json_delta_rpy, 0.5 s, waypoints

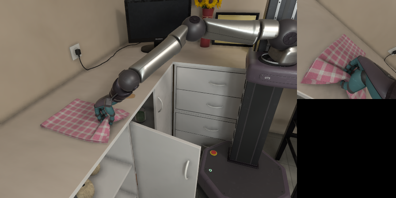R 449 -622 827, 0 -5 -100, 0 -100 5, 24, tips 15 24 125, 21 63 126, 4 64 126, -12 57 122, -28 58 110. Camera 994 -178 1347, -77 -34 -53, -38 93 -5

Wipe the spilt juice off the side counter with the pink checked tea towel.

{"arm": {"position": {"x": 0.4, "y": 3.3, "z": -5.2}, "rotation": {"roll": 0.6, "pitch": 0.2, "yaw": 0.1}, "grip": 0.01, "thumb": {"thumb_x": -0.1, "thumb_y": 12.1, "thumb_z": -0.4}, "index": {"index_x": 0.0, "index_y": -0.8, "index_z": -0.9}, "middle": {"middle_x": 0.0, "middle_y": -3.5, "middle_z": 0.1}, "ring": {"ring_x": -0.1, "ring_y": -9.2, "ring_z": 0.3}, "little": {"little_x": -0.1, "little_y": -9.8, "little_z": 0.1}}}
